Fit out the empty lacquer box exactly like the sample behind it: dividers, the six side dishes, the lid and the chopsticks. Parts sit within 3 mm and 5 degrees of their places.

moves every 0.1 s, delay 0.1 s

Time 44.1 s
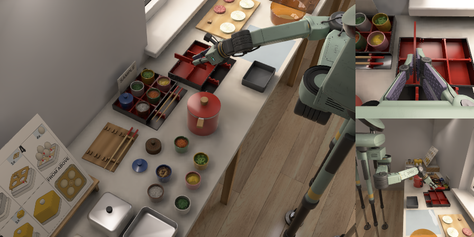C552 R524790546440572535551501586004e650742536

R508520508
R502511502
hold
hold
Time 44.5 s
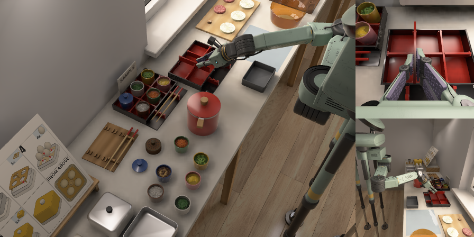C552 R526795548440572535551501586004e653746535

hold
R500501500
R500503500501500501500
R499504500
R499505499
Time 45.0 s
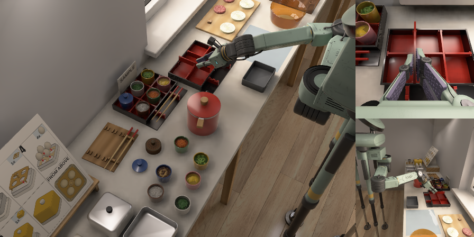C552 R526796548440571536551500586004e653747535

R500505500
R500505500
R500505500
R500506500
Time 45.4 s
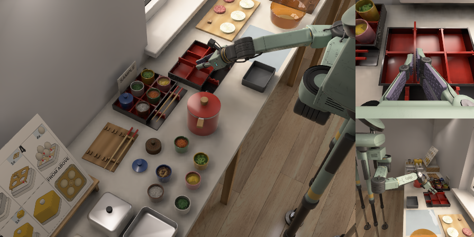C552 R526798548439571536551500586004e653749535

R501506500
R501506501
R500506500
R500507500
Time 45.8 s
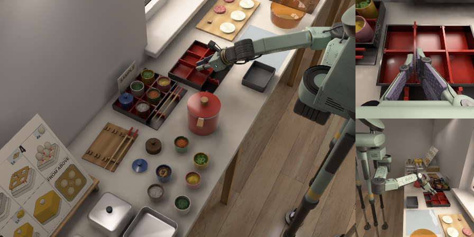C552 R526800548439571536551500586004e653751535

R500506500
R500506500
R500505500
hold
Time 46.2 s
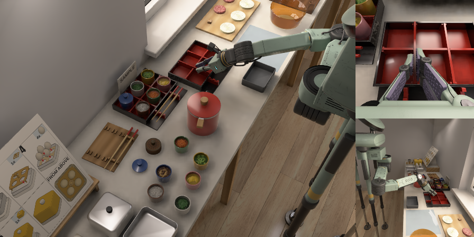C552 R526803548439571536551500586004e653753535

hold
R500500500500500500510
R500500500500500500507
hold
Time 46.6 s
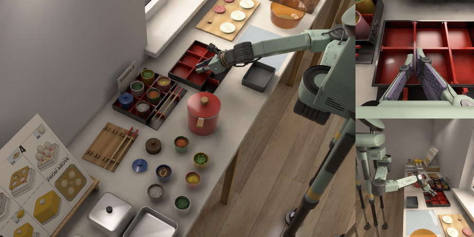C552 R526803548440571536551500586007e653753535

hold
R500499500
R500494500
R500488500500500500540e500489500
